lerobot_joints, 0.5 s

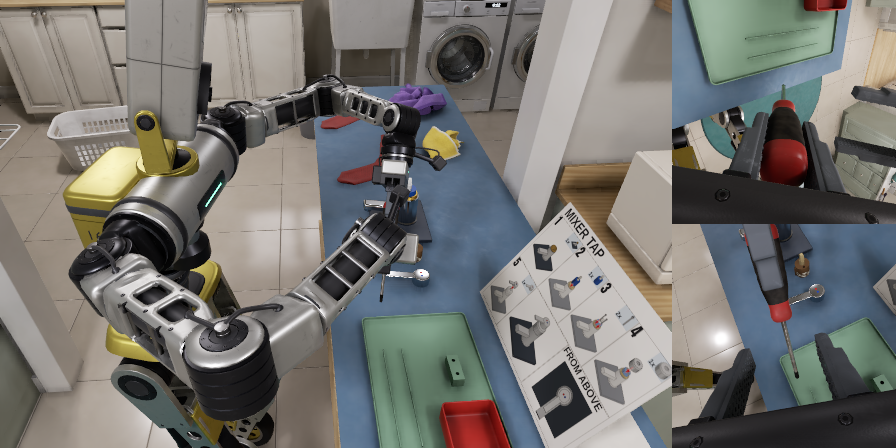R joints 106 36 -101 106 -56 44 -32, 420 25 279, 0 70 -71, 100 0 1, 55. L joints 86 57 -76 109 115 -70 47, 421 121 269, 1 -63 -78, -5 -78 62, 29. Torso joints 451. Base. Camera 456 -670 882, -14 77 -62, 98 18 0
{"right_j1.pos": 105.8, "right_j2.pos": 35.9, "right_j3.pos": -101.5, "right_j4.pos": 105.8, "right_j5.pos": -56.3, "right_j6.pos": 44.2, "right_j7.pos": -32.4, "right_grip.pos": 50, "left_j1.pos": 85.7, "left_j2.pos": 56.8, "left_j3.pos": -75.6, "left_j4.pos": 108.7, "left_j5.pos": 115.2, "left_j6.pos": -70.3, "left_j7.pos": 47.1, "left_grip.pos": 26, "t1.pos": 451.4, "forward.pos": 0.0, "left.pos": 0.0, "turn_left.pos": 0.0}

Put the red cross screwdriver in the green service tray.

{"right_j1.pos": 103.0, "right_j2.pos": 27.4, "right_j3.pos": -104.3, "right_j4.pos": 103.1, "right_j5.pos": -61.5, "right_j6.pos": 37.3, "right_j7.pos": -27.6, "right_grip.pos": 50, "left_j1.pos": 83.7, "left_j2.pos": 54.5, "left_j3.pos": -75.9, "left_j4.pos": 110.3, "left_j5.pos": 113.9, "left_j6.pos": -65.1, "left_j7.pos": 51.8, "left_grip.pos": 17, "t1.pos": 451.5, "forward.pos": 0.0, "left.pos": 0.0, "turn_left.pos": 0.0}
